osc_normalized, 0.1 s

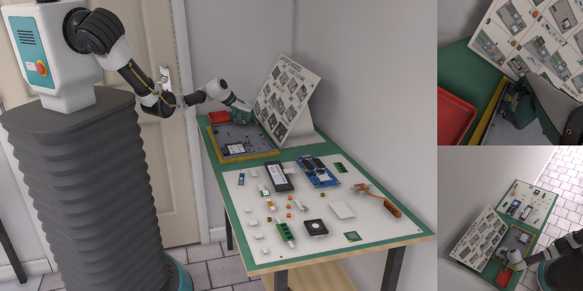R 599 -264 9, 5 -1 -100, 71 -70 4, 5, tips 18 32 107, 18 60 107, 6 45 64, -10 42 57, -22 41 52. Base. Camera -609 -1007 642, 71 53 -46, 56 -82 -7

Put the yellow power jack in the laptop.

[0.001, 0.000, -0.008, 0.000, 0.000, 0.000, 0.99, 0.000, 0.000, 0.000, 0.000, 0.000, 0.000, 0.000, 0.000, 0.000, 0.000, 0.000, 0.000, 0.000, 0.000, 0.000, 0.000, 0.000, 0.000]
